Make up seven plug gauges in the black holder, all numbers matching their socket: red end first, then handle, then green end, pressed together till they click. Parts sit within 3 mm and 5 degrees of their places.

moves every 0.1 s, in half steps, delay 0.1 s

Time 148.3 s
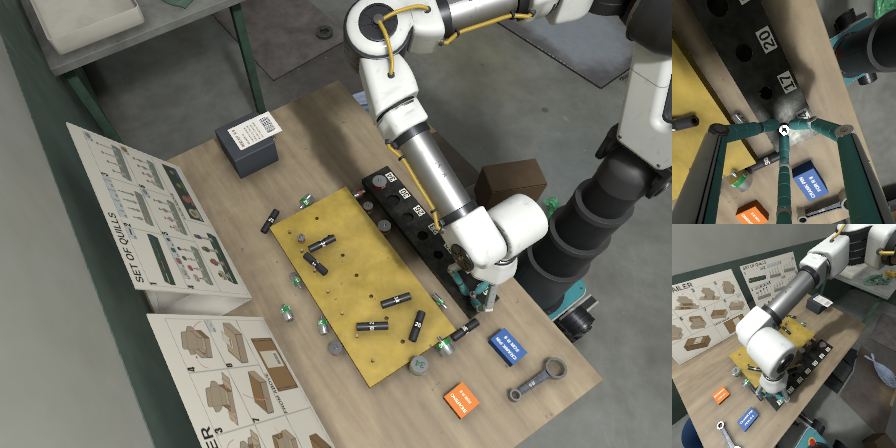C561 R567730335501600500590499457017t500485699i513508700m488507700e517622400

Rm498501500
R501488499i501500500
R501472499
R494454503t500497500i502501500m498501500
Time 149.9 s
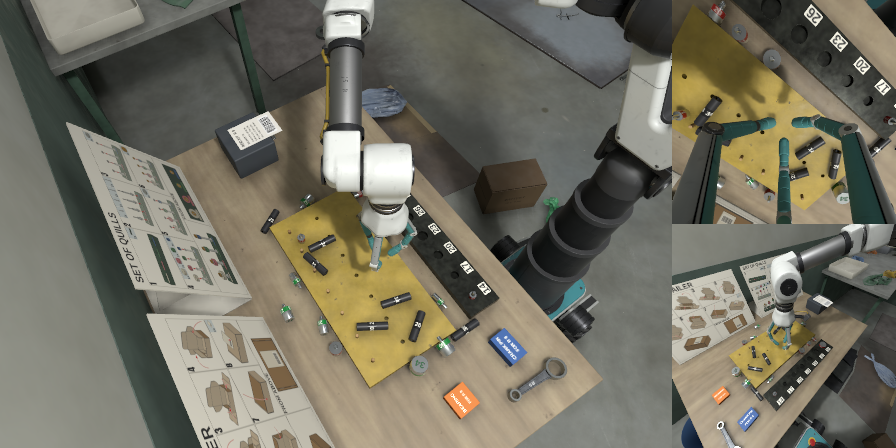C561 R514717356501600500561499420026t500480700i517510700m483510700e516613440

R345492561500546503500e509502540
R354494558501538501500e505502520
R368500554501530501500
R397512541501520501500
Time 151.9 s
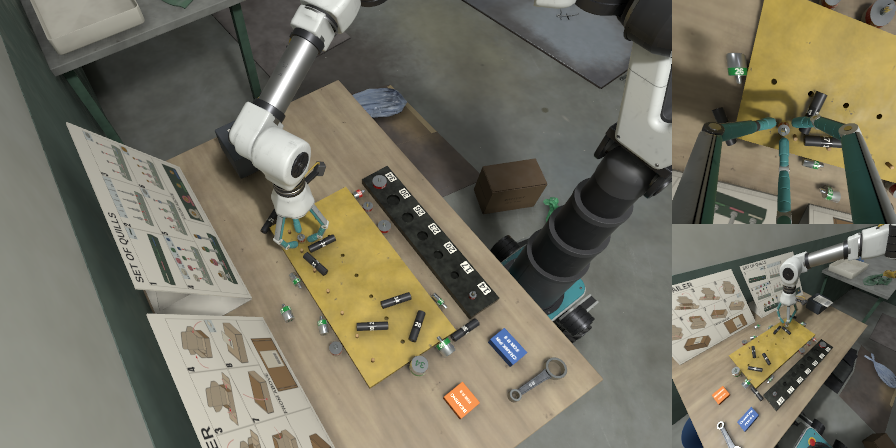C561 R477729370500600500533500406026t500480700i517510700m483510700e516619442

Rt500503500i497498500m503498500
Rt500505500i495497500m505497500
Rt500505500i495497500m505497500
Rt500505500i495497500m505497500
Rt500505500i495497500m505497500
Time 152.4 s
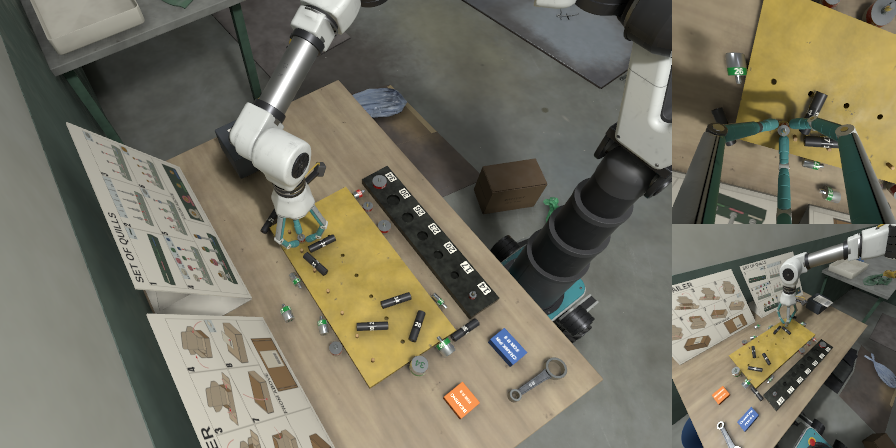C561 R477729370500600500533500406016t500485700i512507700m487507700e516619442

Rt500501500i498499499m502499499
Rt500506497i491495496m509495496
Rt500511495i485491493m515491493
Rt500515494i481489491m519489491
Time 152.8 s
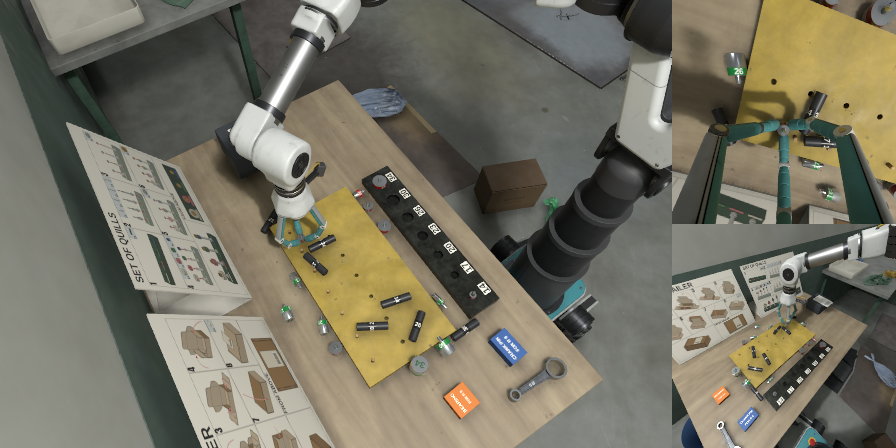C561 R477729370500600500533500406012t500487699i510506700m489506699e516620442

hold
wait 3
R503494500
hold
hold
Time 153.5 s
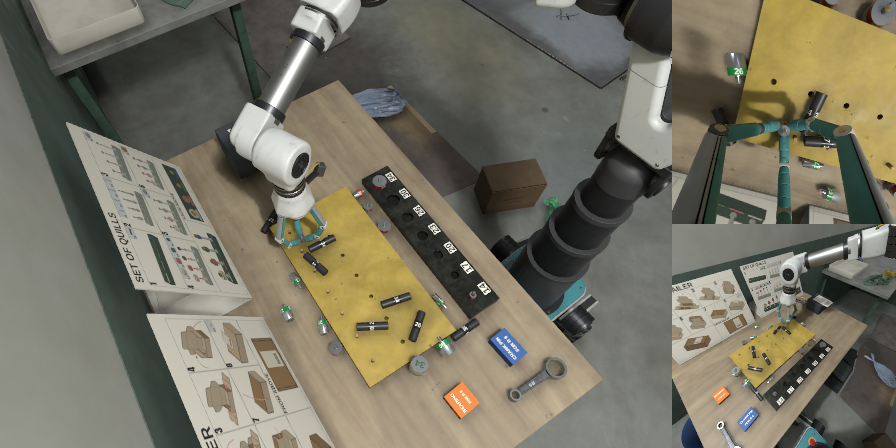C561 R477729370500600500533500406011t500488698i510506699m490506699e516619442

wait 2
R504488499
R506476497
R513454496500498500500
R529438493500494500500
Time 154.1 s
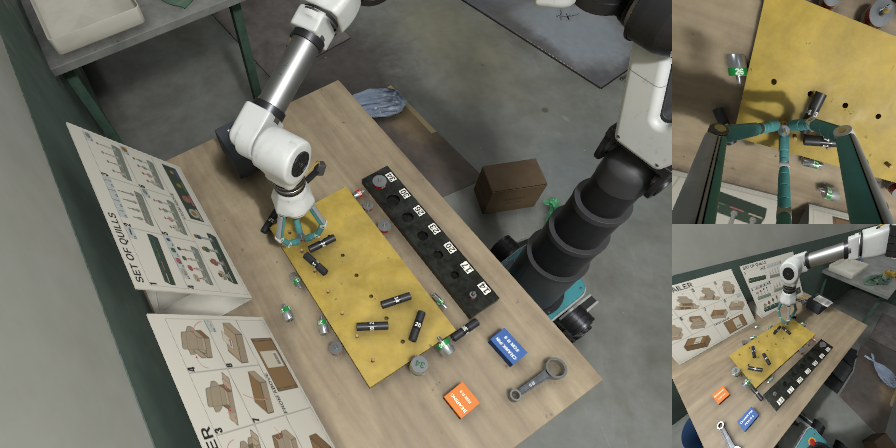C561 R477727370500600500533500406011t500488698i510506699m490506699e516618443

R565430482500486500500
R602434473500478500500
R631446463500468500500e502470511
R647462460500460500500e501476504
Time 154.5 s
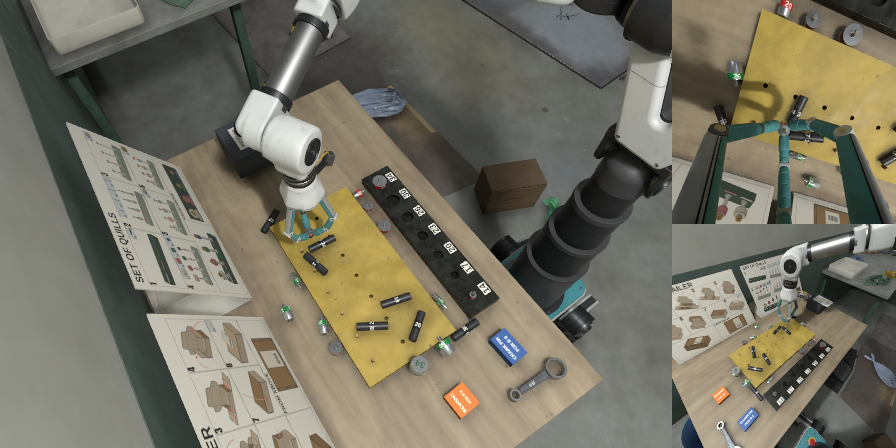C561 R487717367500600499541500409011t500488698i510506699m490506699e517613446

R654476459501454499500e498482491
R655484458501454499500e495490483
R657492459501452499500i482488492m518490493e493496468
R655494458501454499500e491498460
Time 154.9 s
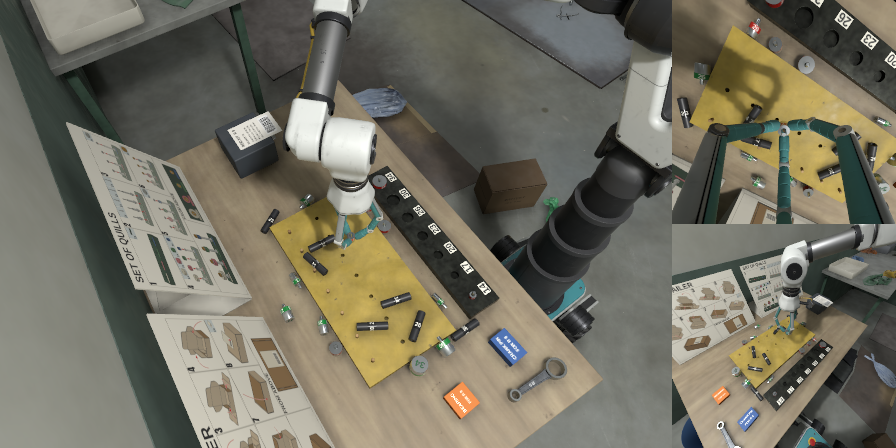C561 R511713361499600500561500421011t500488698i510506699m490506699e516610443

R657500456500452497500e489498446
R655508458500454497500
R655516460499454499500
R650520460500458500500
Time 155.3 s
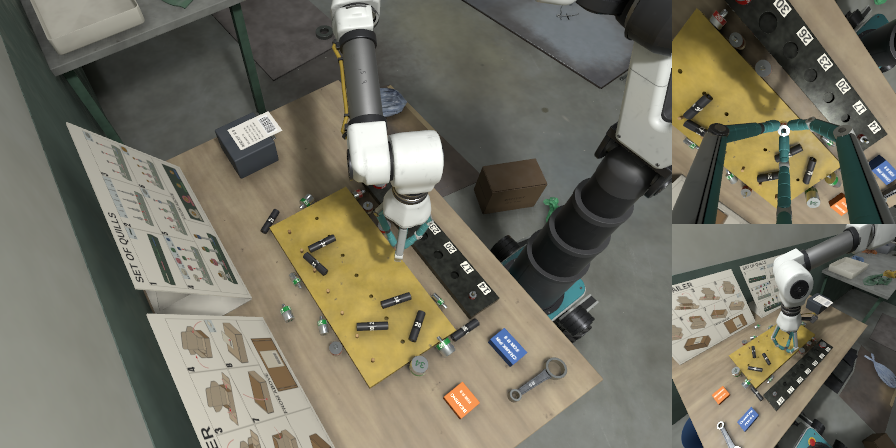C561 R535714354500600500580500440011t500488698i510506699m490506699e515610432

R636534466500466500500
R614544471500474500500
R579548480
R549544489
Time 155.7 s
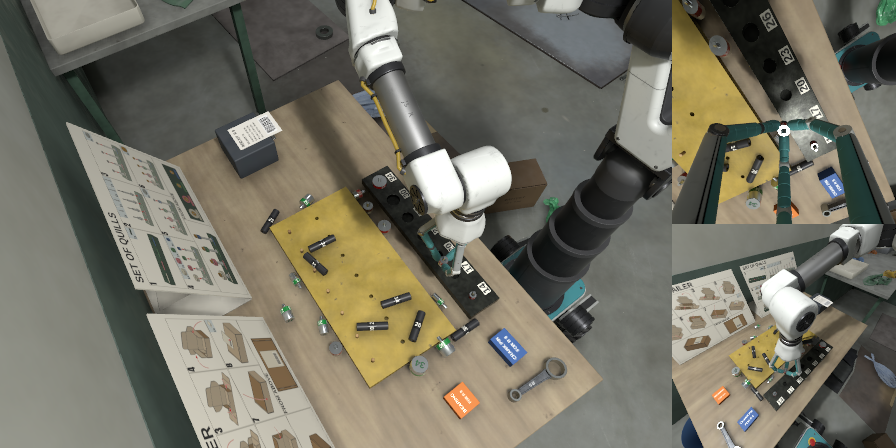C561 R556720348499600500590501456011t500488698i510506699m490506699e514615417

R524530494
hold
hold
R503500500
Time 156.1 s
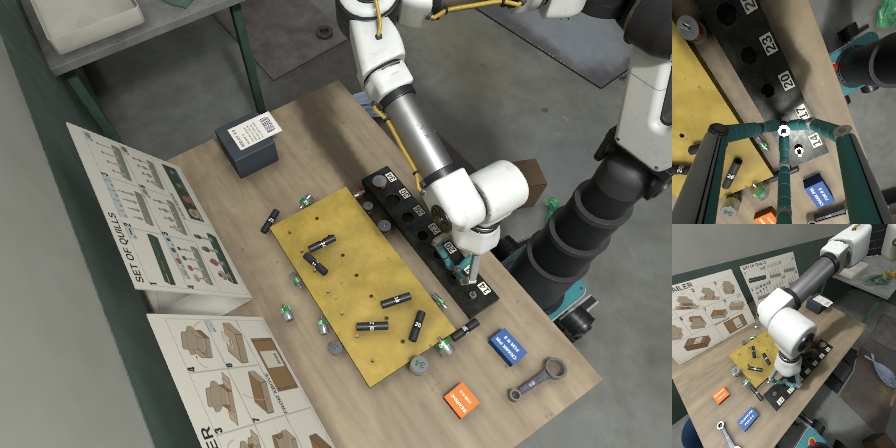C561 R560725347500600500590500457011t500488698i510506699m490506699e514618415

hold
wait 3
R503502500501498499500
R501508501500498497500
R501512501502500496500
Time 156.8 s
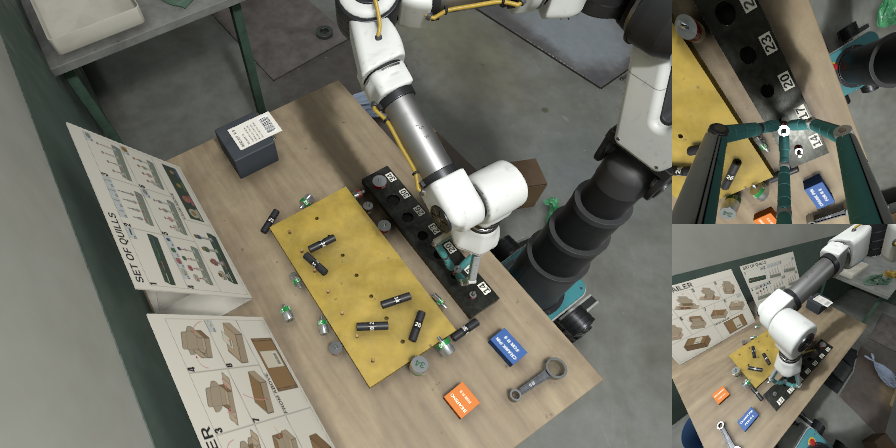C561 R560725347500600500591500458011t500488698i510506699m490506699e514618415

R501514501
R501512501500500497500
R503512500
R501512499
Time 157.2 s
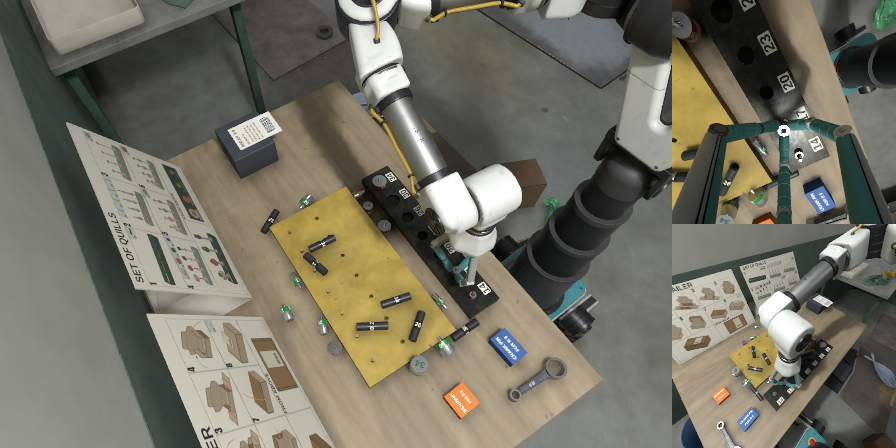C561 R560727348502600500591498458011t500488698i510506699m490506699e514620416

R501512499
R501508499
R503504500
hold
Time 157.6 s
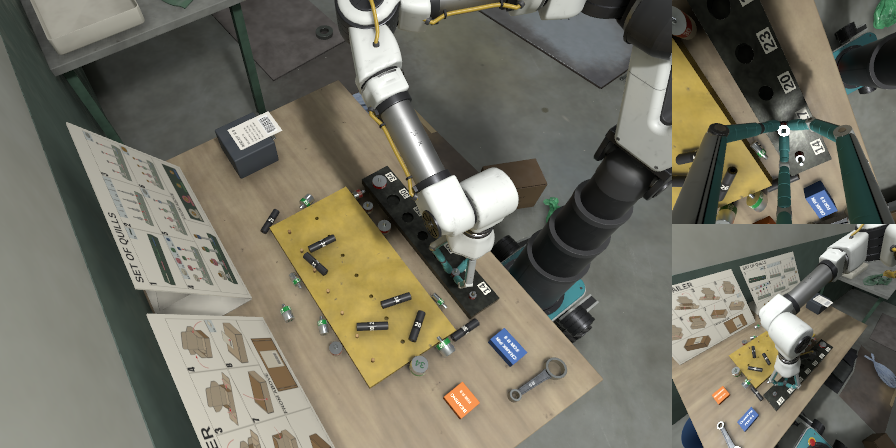C561 R560729347503600500591498458011t500488698i510506699m490506699e514621416

Rt500513496m517489492
hold
hold
R503500500t500507498i490493496m510494496
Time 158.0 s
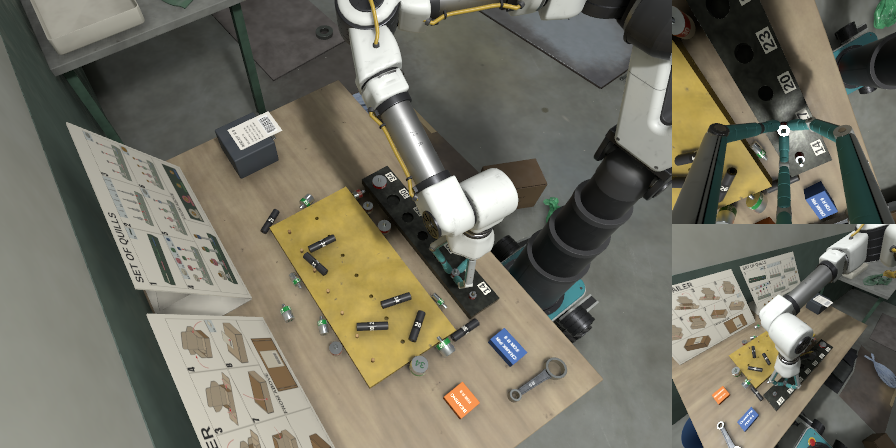C561 R560730348502600500591498458011t500487699i510506699m490506699e514621416

Rt500501500i499499500m501500500
Rt500499500i501501500m499501500
R501500499t500499500i501501500m499501500
Rt500498499i501501499m499501499
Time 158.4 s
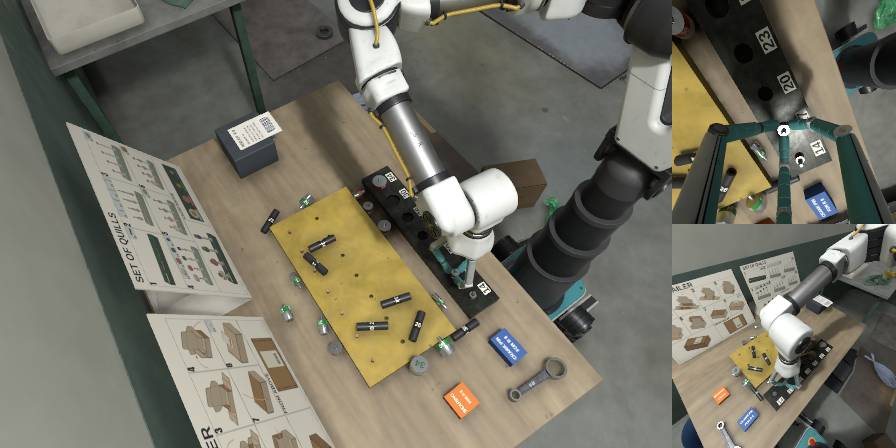C561 R560730348503600500591498458015t500486699i512507700m488507700e515621416

Rt500498500i502501500m498501500
R504498499t500497500i502501500m498501500
Rt500499500
R504488499t500499500i502501500m498501500
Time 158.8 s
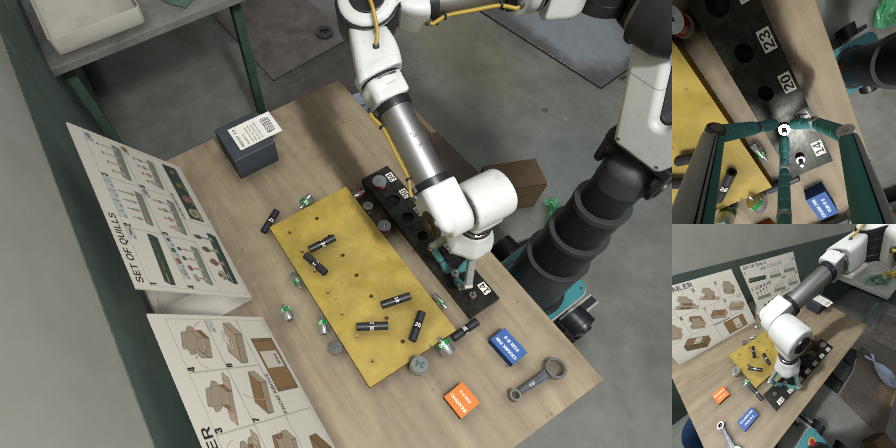C561 R560730347502600500591498458020t500483699i514508700m486508699e515621416

R503472500i502501500m498501500
R498454504500502500500t500499501
R491440511500506500500
R470444530501520501500i499499500m501499500e497464559
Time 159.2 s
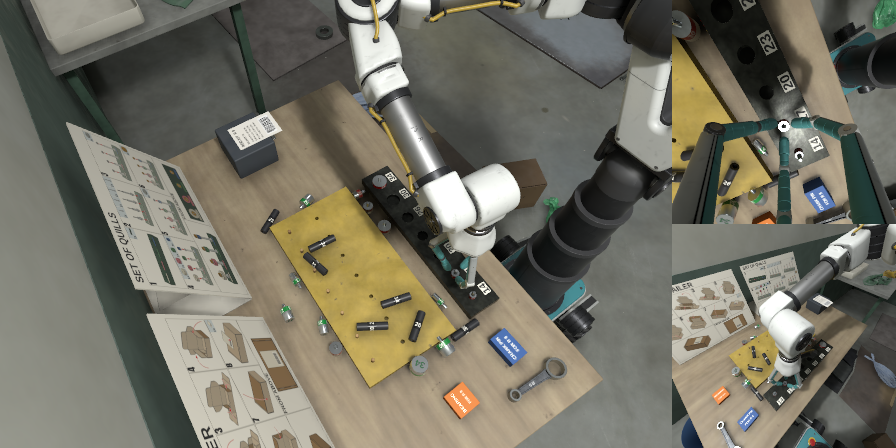C561 R559725348502600500590498457023t500482700i516509700m484509699e514619418

R439458555501540501500t500505498i493496498m507496498e500466596
R414476577501558501500t500503500i498499500m501499500
R397488592501570501500t500503499i497498499m502498499
R393496599501576501500t500507498i492495497m508495497
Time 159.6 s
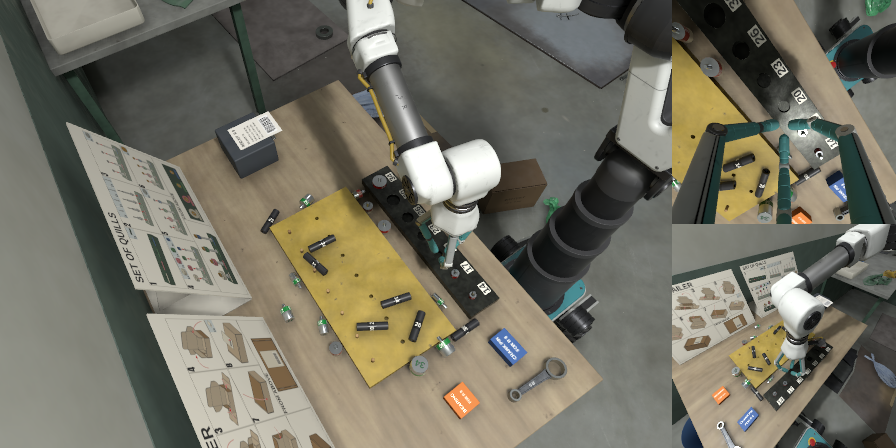C561 R547719358502600500576498435016t500485699i512507699m487507699e515614435

R390498599503578503500t500500501i501500501m500500501
R397502592503572503500e534500622
R410508583503560503500e533500600
R431518564503542503500e524500569
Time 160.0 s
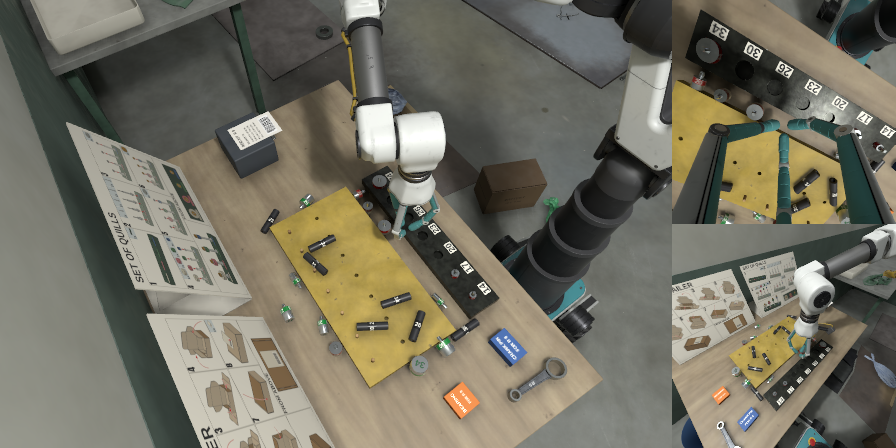C561 R530720373501600500544499410015t500486700i512507700m488507699e520614455

R457526542500526503500i501501500
R478526520
R491518508
hold
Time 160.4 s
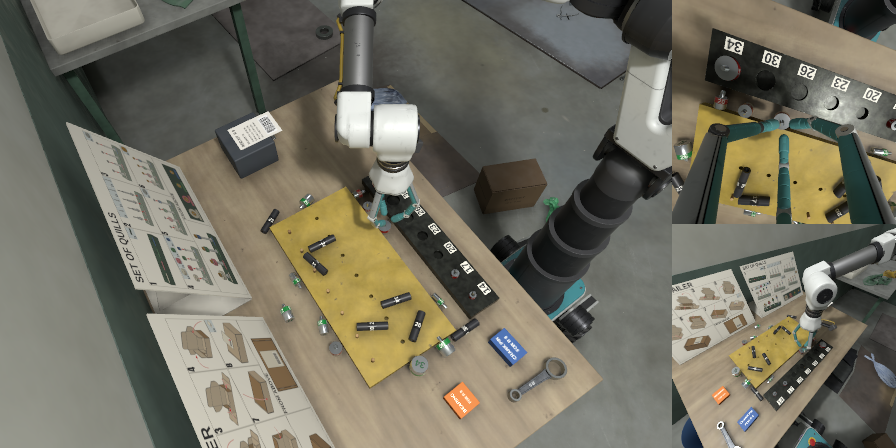C561 R524724379500600500534500406016t500486700i513508700m487507700e522615460

hold
hold
hold
R504508499
R503518497503500500500
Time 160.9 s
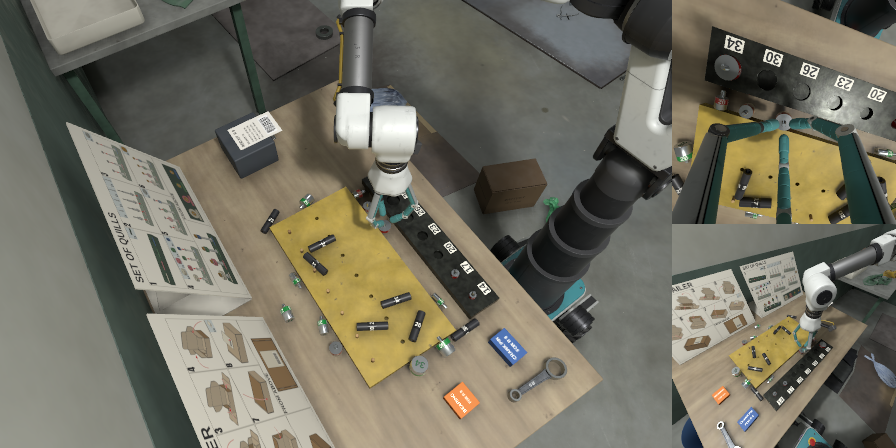C561 R524725379500600500534500406016t500486700i513508700m487507700e522616460

R503524497
R503524497
R503518500500500500500
R503514500
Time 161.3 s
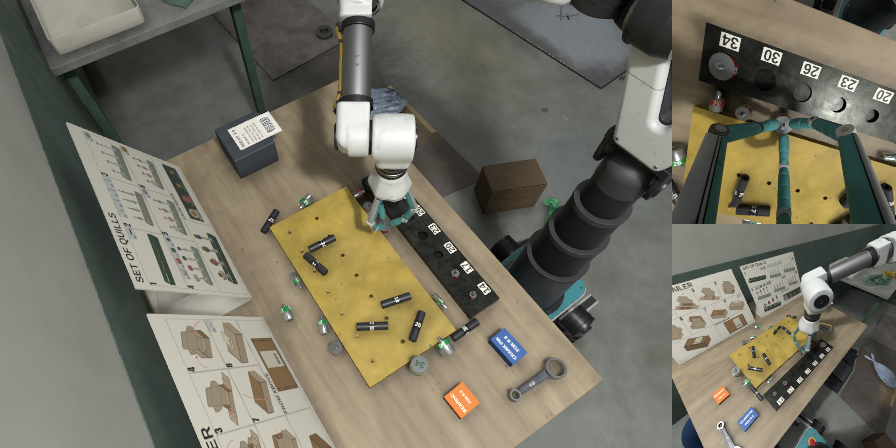C561 R524729379500600501534501406016t500486700i513508700m487507700e521617458

hold
hold
hold
Rt500504500i497498500m503499500
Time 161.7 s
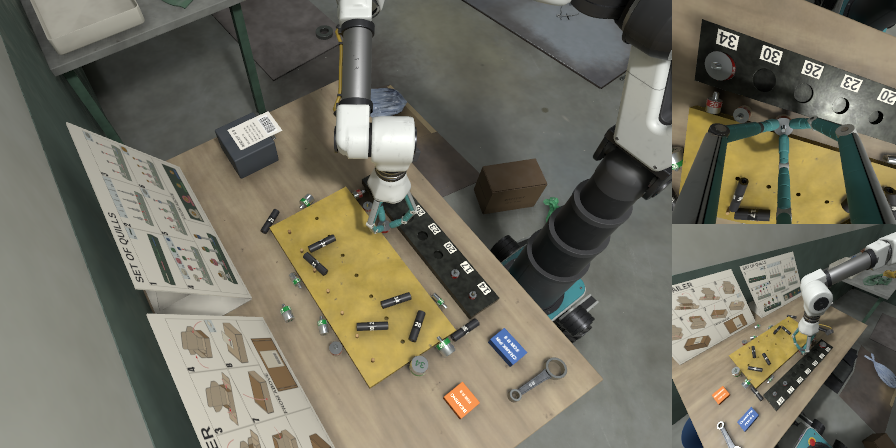C561 R524730379500600500534500406016t500486700i513508700m487507700e521618458

Rt500506500i495497500m504498500
Rt500506500i495497500m504497500
Rt500506500i495497500m504497500
Rt500501500i495497500m504497500
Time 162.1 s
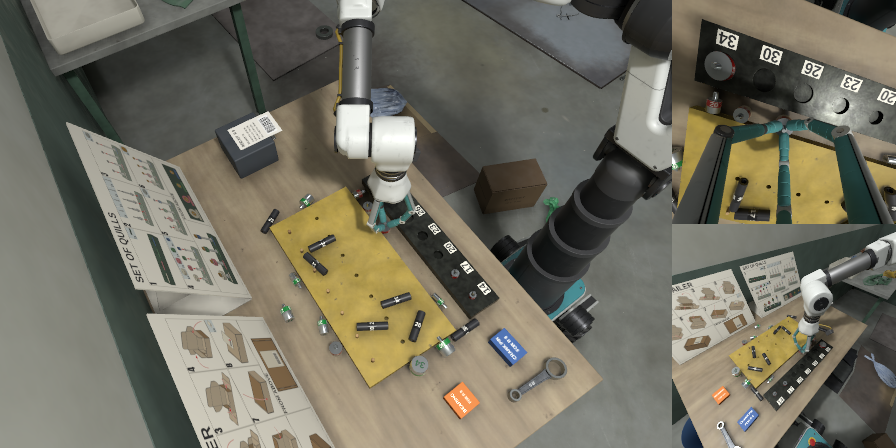C561 R524730379500600500534500406005t500492701i508504700m492505700e521618458

Rt500500499i495497500m501500500
Rt500506497i495497497m506497497
Rt500510497i492496496m509495496
Rt500508498i495497497m506496497
Rt500506499
Ri494496497
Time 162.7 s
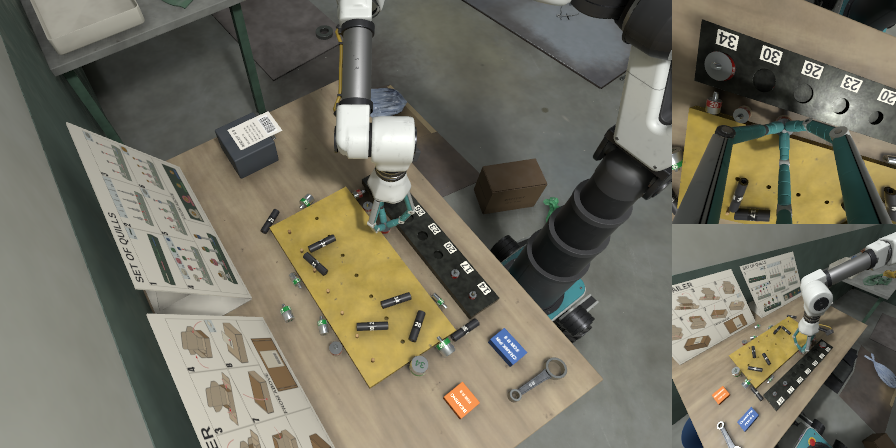C561 R524730379500600500534500406004t500493700i507504700m492505700e521618458

Rm506495497
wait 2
R503490500
R503482500
R503472500m507495497
R503464500t500506497
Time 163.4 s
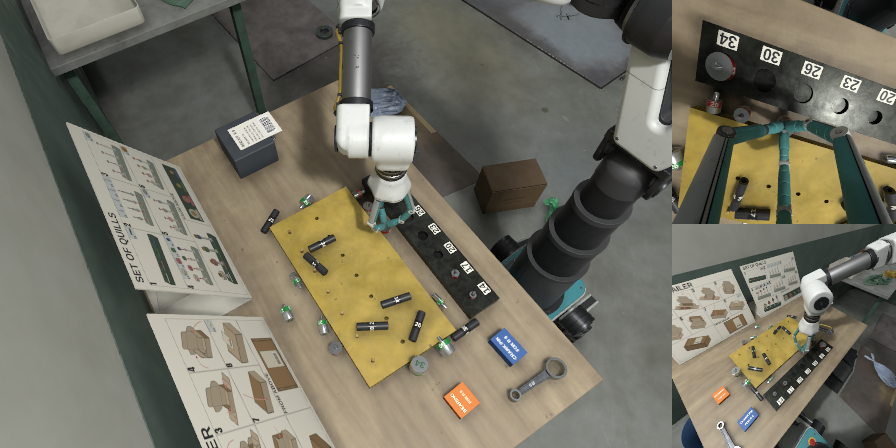C561 R524729379500600500534500406004t500493700i507504699m492505699e521617458

R504454504i493496497
R509448516t500507497m508494497
R520454546i492495497m509494497
R528466577
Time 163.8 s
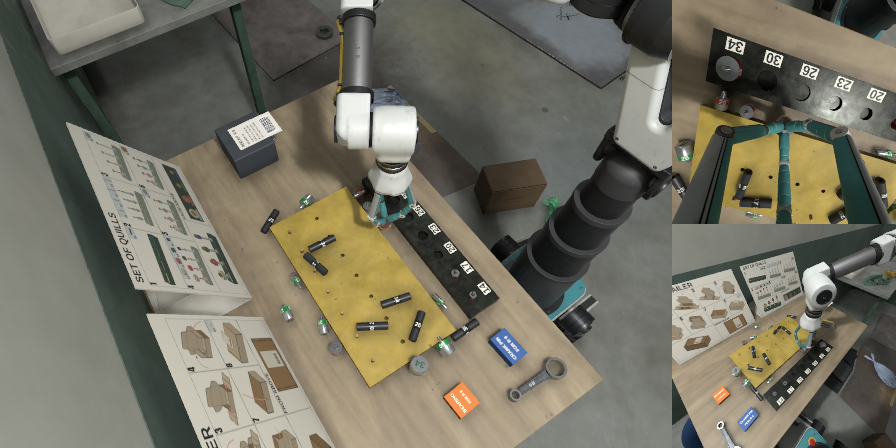C561 R525722380500600500534500406003t500493699i507504699m492505700e523615463

R533482591m508494497
R532494587e554498591
R525508561
R517518533
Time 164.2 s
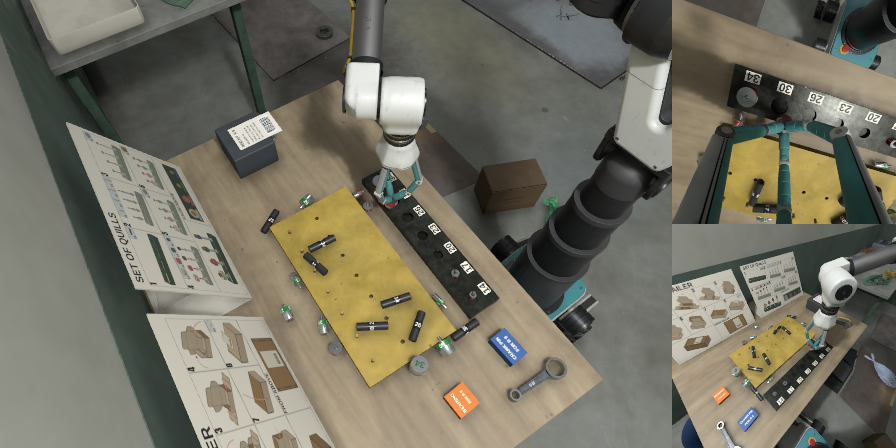C561 R529720394500600500534500406003t500493699i507504700m492505700e531615477

R509516513
hold
hold
hold
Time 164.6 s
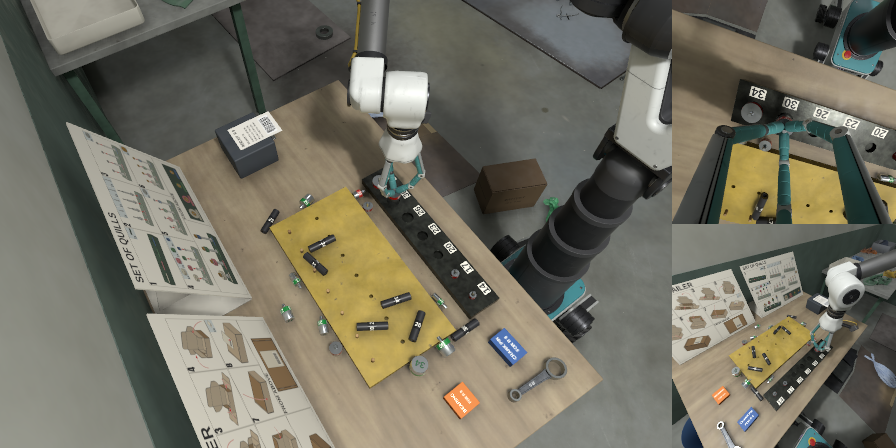C561 R530722397500600500534500406003t500493699i507504700m492505700e532615478

R503498497
R503502497
R503508497500500503500
R503510497498500504500
R504512499
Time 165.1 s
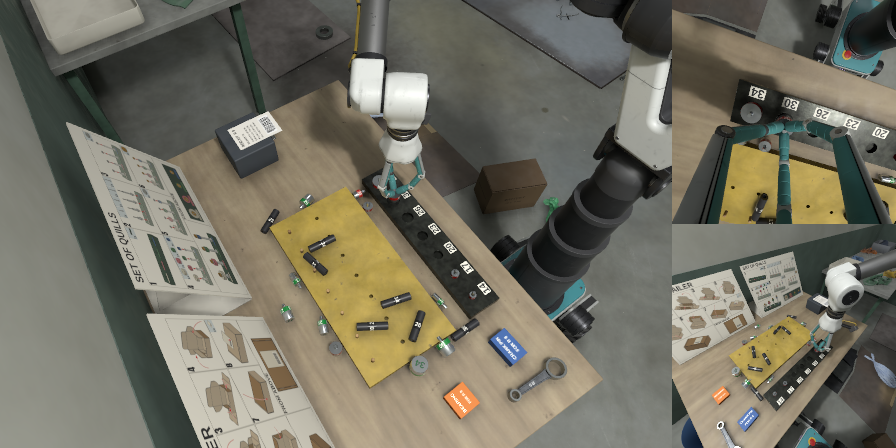C561 R530723396500600500534501406003t500493699i507504700m492505700e531615477

R504512499
R503514500t500506498m509494496
R503514500
R503512500
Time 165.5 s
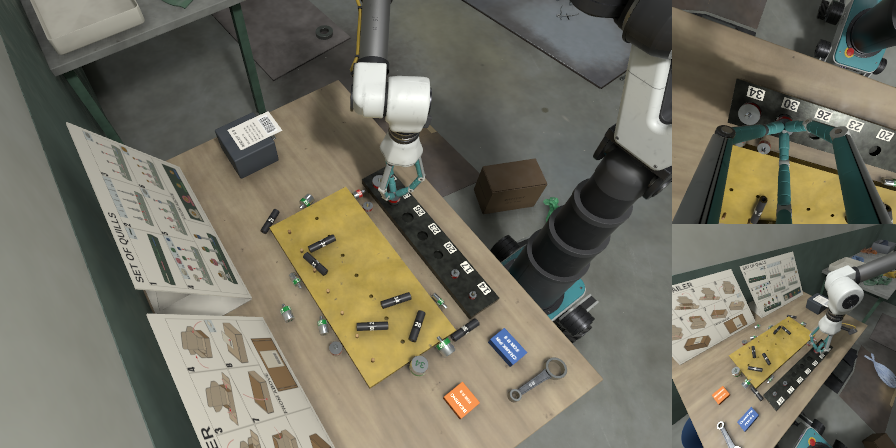C561 R530726396499600500534500406003t500493699i507504700m492505700e531616477

hold
hold
hold
hold
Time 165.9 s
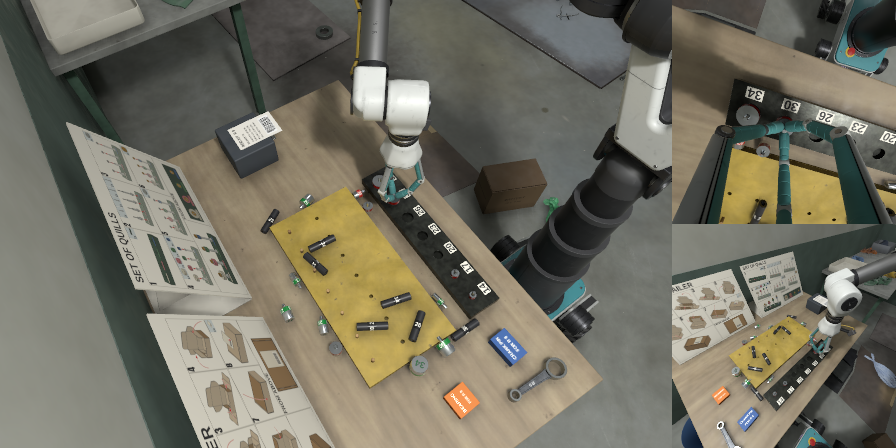C561 R530727396498600500534500406003t500493699i507504700m492505700e531616476

R501500499t500504499i494497498m506495498
Rt500501499i498499499m502499499
R503500497t500499500i501500500m499500500
Rt500499500i501501500m499501500
Rt500498500i502501500m498501500
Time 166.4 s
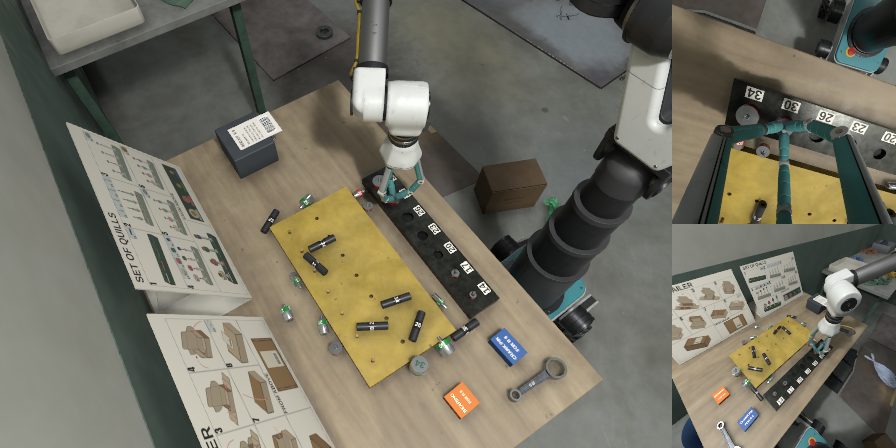C561 R530727396498600500534500406006t500491700i508505700m491505700e531617476

R503498500t500498500i502501500m498501500
Rt500494500i505503500m496503500
Ri504502500m497502500
Rt500497500
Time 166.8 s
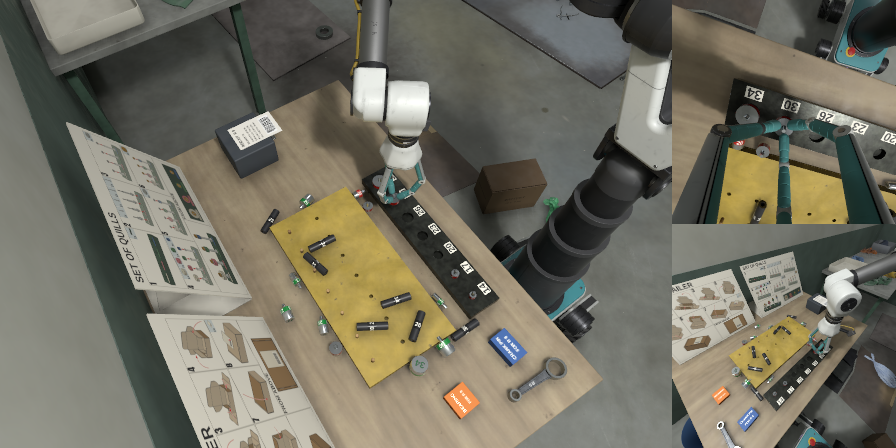C561 R530727396498600500534500406016t500486700i512507700m487508700e531617476

R503496500
R503480500m500499500
R500464497
R486454494
R465456488
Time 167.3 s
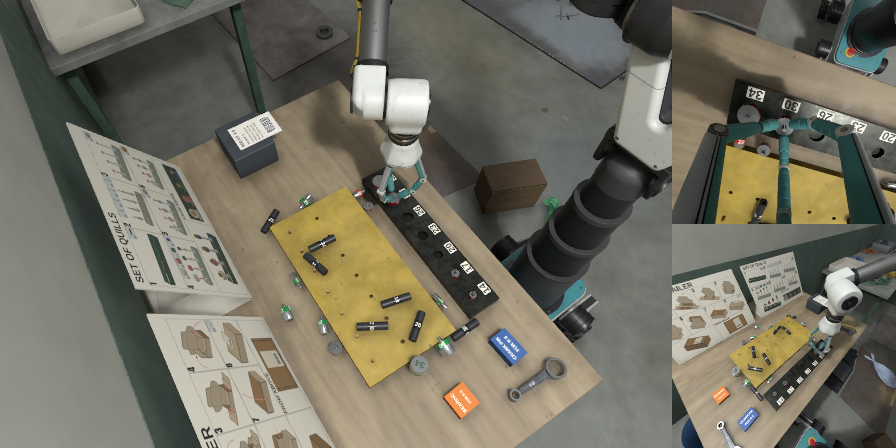C561 R530725396498600500534500406017t500485700i513507700m487507700e532616478

R436474482501500499500
R418494477
R428514479e480496472
R450526486
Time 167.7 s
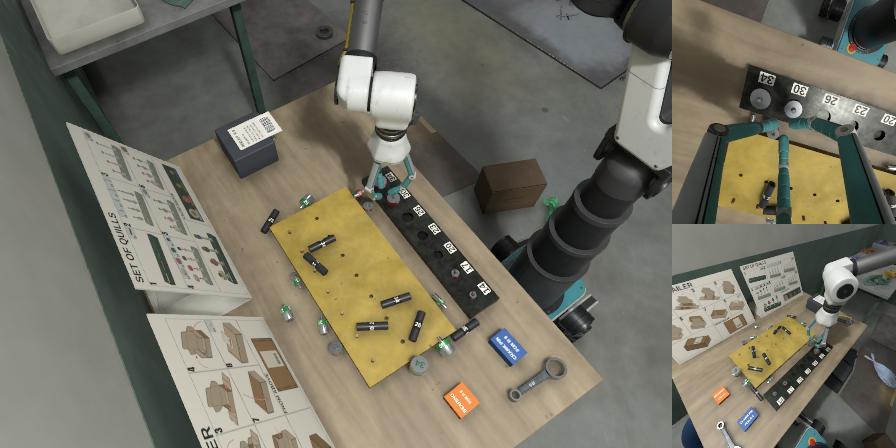C561 R520721394499600500534500406017t500485700i513507700m487507700e529615474

R476522494500500500500
hold
hold
hold
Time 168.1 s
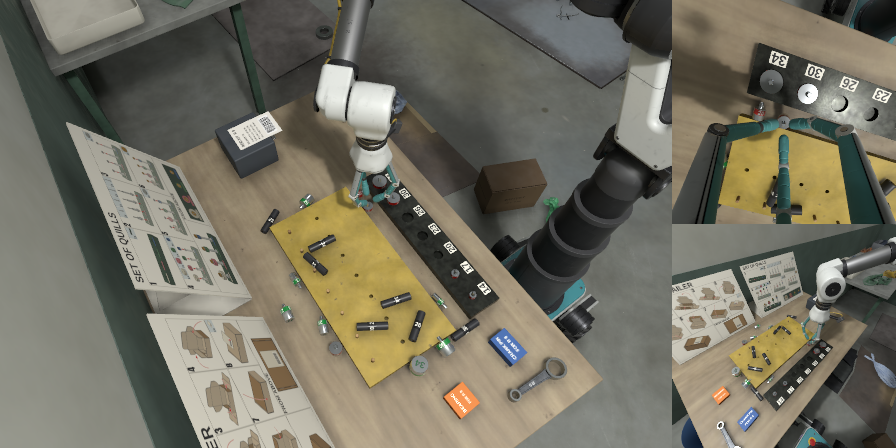C561 R515724393500600500534500406017t500485700i513507700m487507700e528615472

hold
R503508497
R503518497
R503524497499500499500
R503522497
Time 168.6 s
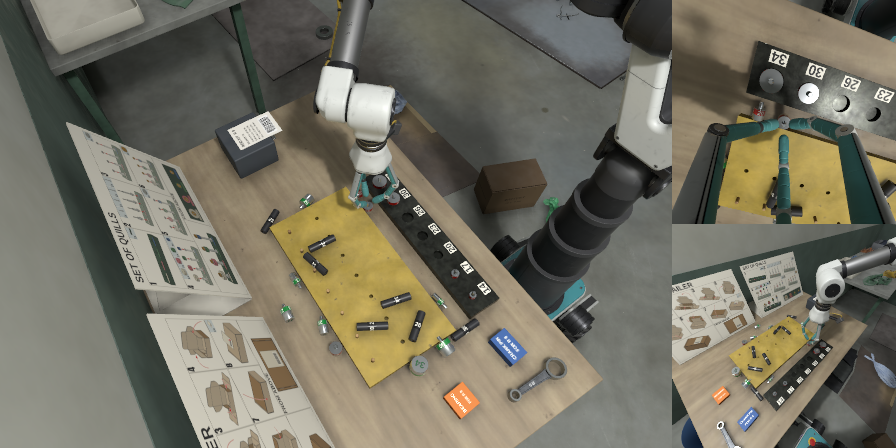C561 R515726392500600500534500406017t500485700i513507700m487507700e527616471

R501518499
R504514499
hold
hold
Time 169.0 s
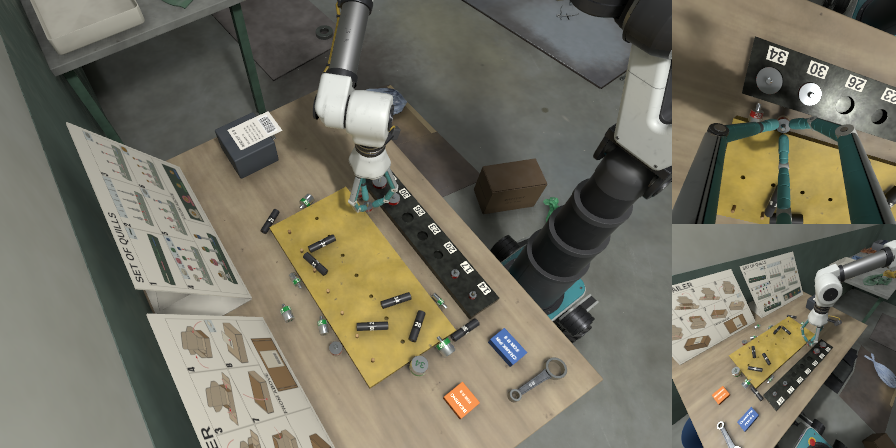C561 R515730392500600500534500406017t500485700i513507700m487507700e527617470

hold
R501498499t500504500i497498500m503498500
Rt500506500i495497500m505497500
Rt500506500m505497500
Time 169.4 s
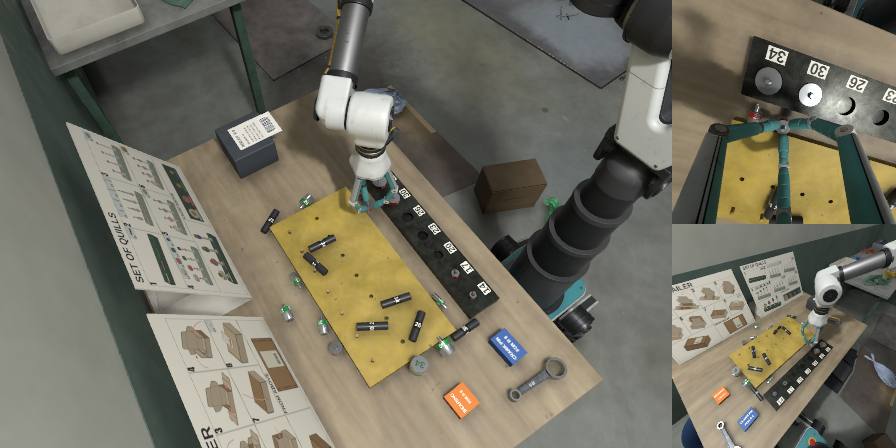C561 R515730392500600500534500406011t500489700i510506700m489506700e527617470

Rt500506500i495497500m506497500
Rt500501499i495497499m501500499
Rt500503499i498499499m503498499
Rt500507497i494496497m509495496
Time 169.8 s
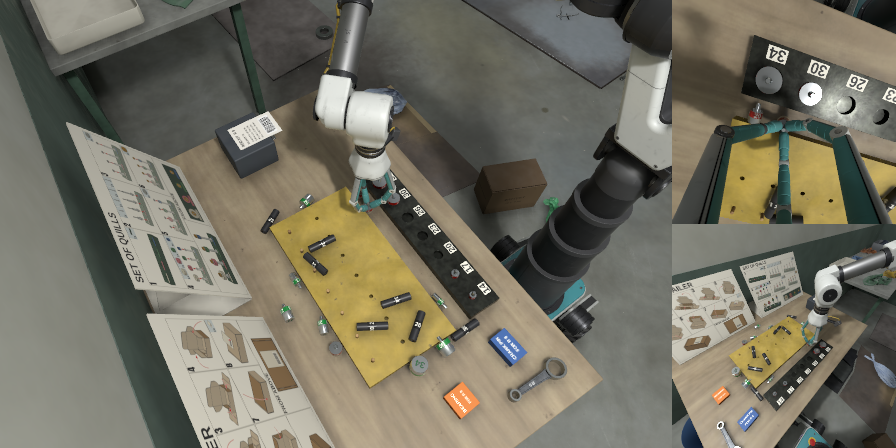C561 R515730392500600500534500406005t500491700i507504700m491505700e527617470

Rm507496498
Rt500506498
Rm506496498
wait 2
R503490500
R503482500
